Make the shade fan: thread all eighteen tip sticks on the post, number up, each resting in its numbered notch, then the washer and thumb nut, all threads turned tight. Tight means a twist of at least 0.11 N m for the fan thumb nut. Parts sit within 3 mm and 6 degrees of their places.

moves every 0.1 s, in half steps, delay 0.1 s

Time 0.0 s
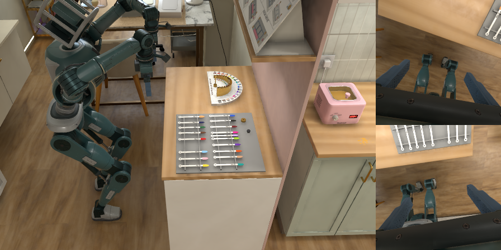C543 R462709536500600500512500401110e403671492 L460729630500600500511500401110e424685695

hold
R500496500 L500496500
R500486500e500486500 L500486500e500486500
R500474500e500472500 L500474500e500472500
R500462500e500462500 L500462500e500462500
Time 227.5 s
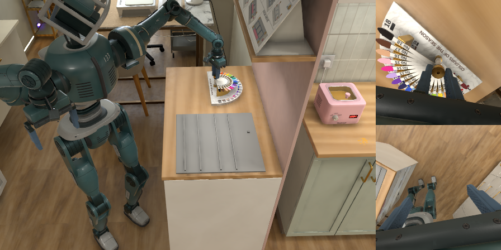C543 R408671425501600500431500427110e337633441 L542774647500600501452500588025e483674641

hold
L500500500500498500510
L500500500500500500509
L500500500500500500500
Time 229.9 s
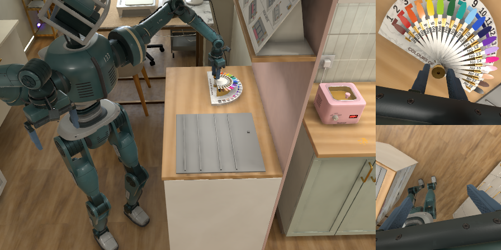C543 R408671425501600500431500427110e337633441 L542775647500600501559501420034e489668635

L500500500498398500500
L500500500498398500500
L500500500500396500500
L500500500500396500500
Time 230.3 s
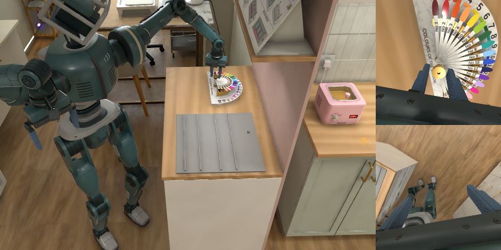C543 R408671425501600500431500427110e337633441 L542775647500600501599500485034e490667634

L500500500500396500500
L500500500500404500500
L500500502500442500500
L500500500500478500500
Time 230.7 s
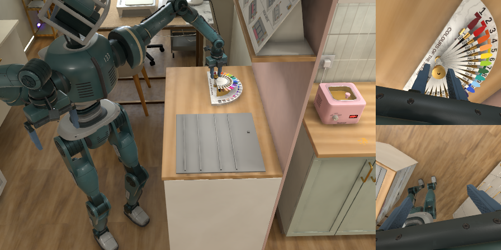C543 R408671425501600500431500427110e337633441 L542775647500600501588500547034e492666632

hold
L500500500500500500466
hold
hold
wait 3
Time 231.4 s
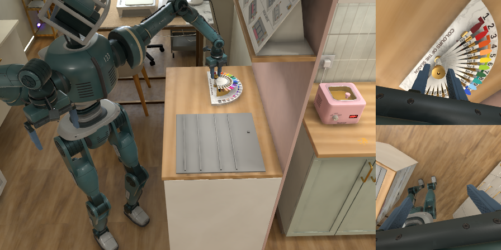C543 R408671425501600500431500427110e337633441 L542774647500600501587500549034e492666632

hold
hold
hold
hold
L498500500500544500500
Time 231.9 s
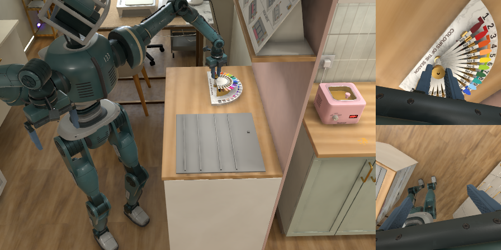C543 R408671425500600500431500427110e337633441 L542774647500600501587499549025e492666632

L500500500500588500500
L500500500500604500500
L498500500500604500500
L498500500500602500500
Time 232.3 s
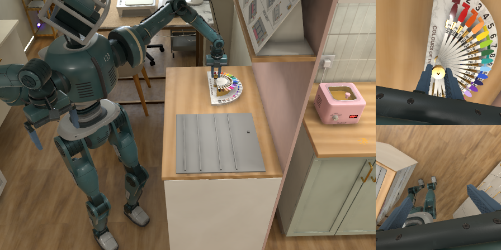C543 R408671425500600500431500427110e337633441 L542775647500600501598500480025e490667634

L498500498500604500500
L498500500500604500500
L498500500500604500500
L498500500500604500500
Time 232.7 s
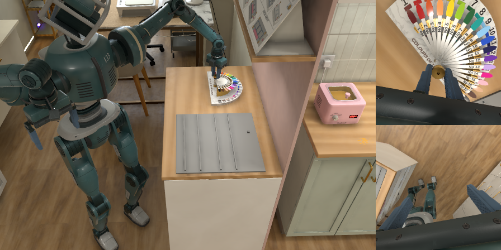C543 R409671425500600500431500427110e337633441 L542775647500600501555500417025e488669636

L498500500500604500500
L498500500500604500500
L498500500500604500500
L498500500500604500500
